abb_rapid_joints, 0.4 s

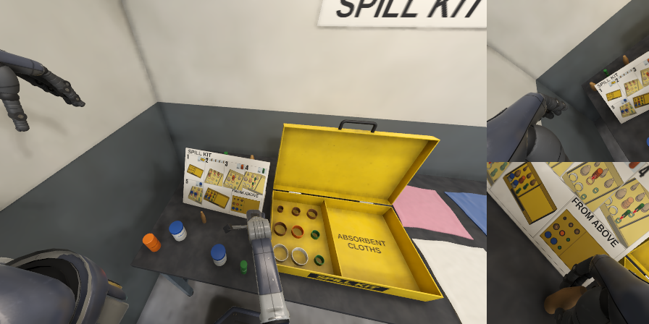R joints -92 29 78 82 -33 -52 8, 458 43 50, 0 0 -100, 98 17 0, 23, tips 15 26 124, 24 65 125, 6 64 125, -9 40 58, -21 40 52. L joints 87 103 -36 75 94 -108 -3, 373 487 596, 0 0 -100, -100 0 0, 96, tips 15 12 123, 21 -106 124, 4 -106 125, -13 -107 122, -28 -104 102. Torso joints 706. Base. Head 10 42. Camera 115 18 754, 73 13 -67, 18 -98 0
T_ROB_R: MoveAbsJ [-91.9,29.4,77.8,82.5,-33.4,-52.5,7.7], vmax, fine, tool0;
T_ROB_R: g_MoveTo 23.4;
T_ROB_R: Set_thumb [15.0,26.4,124.1];
T_ROB_R: Set_index [23.7,65.2,125.4];
T_ROB_R: Set_middle [6.4,64.3,124.9];
T_ROB_R: Set_ring [-9.5,40.4,57.8];
T_ROB_R: Set_little [-21.1,39.9,52.4];
T_ROB_L: MoveAbsJ [86.9,103.2,-35.9,75.0,94.3,-108.3,-2.5], vmax, fine, tool0;
T_ROB_L: g_MoveTo 96.0;
T_ROB_L: Set_thumb [15.0,12.0,123.1];
T_ROB_L: Set_index [21.1,-105.7,124.2];
T_ROB_L: Set_middle [4.0,-106.2,125.3];
T_ROB_L: Set_ring [-12.5,-106.9,121.5];
T_ROB_L: Set_little [-28.1,-104.4,102.2];
Set_torso [706.2];
Set_base [0.0,0.0,0.0];
Set_head [10.1,42.1];

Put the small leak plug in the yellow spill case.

T_ROB_R: MoveAbsJ [-90.6,34.4,74.2,92.3,-35.2,-63.6,2.5], vmax, fine, tool0;
T_ROB_R: g_MoveTo 8.1;
T_ROB_R: Set_thumb [16.1,36.2,121.7];
T_ROB_R: Set_index [22.8,59.2,124.2];
T_ROB_R: Set_middle [6.2,60.2,123.1];
T_ROB_R: Set_ring [-10.0,41.4,56.4];
T_ROB_R: Set_little [-21.3,41.4,50.9];
T_ROB_L: MoveAbsJ [86.9,103.1,-36.0,75.1,94.3,-108.2,-2.5], vmax, fine, tool0;
Set_base [-0.1,0.0,0.0];
